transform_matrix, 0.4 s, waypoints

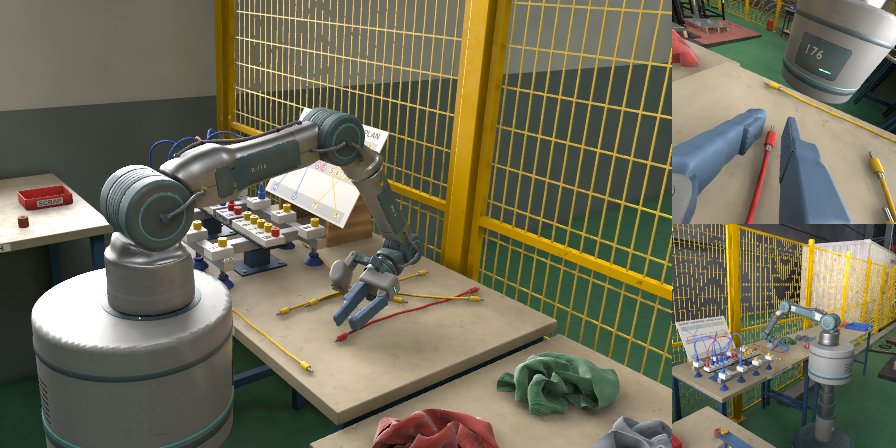R 449 48 895, -83 -35 -43, -39 92 0, 24. Base. Camera -186 -1114 1599, 44 83 -34, 89 -45 4
matrix: -0.395 -0.388 -0.833 0.449 -0.165 0.922 -0.351 0.048 0.904 -0.001 -0.428 0.895; gripper: 0.024
base: 0.000 0.000 0.000

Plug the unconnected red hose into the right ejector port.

matrix: -0.375 -0.394 -0.839 0.447 -0.160 0.919 -0.360 0.045 0.913 -0.001 -0.408 0.868
